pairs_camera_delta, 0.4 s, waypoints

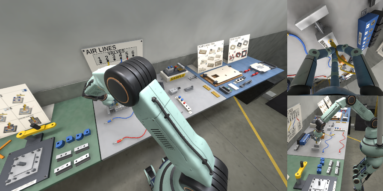R -213 49 731, 23 28 93, 44 -88 16, 3, tips 0 -8 144, 13 5 147, -6 2 147. Base. Head -25 48. Camera 1521, 0 -67 -74

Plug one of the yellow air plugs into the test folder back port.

position x=+0 y=+7 z=+10 rotation rx=+0.1 ry=+0.1 rz=-0.1 grip=-3 thumb thumb_x=+0 thumb_y=+10 thumb_z=-5 index index_x=-18 index_y=-8 index_z=-10 middle middle_x=+18 middle_y=-10 middle_z=-13 | base forward=+0 left=+0 turn_left=+0.0 | head pan=+0.1 tilt=+0.0
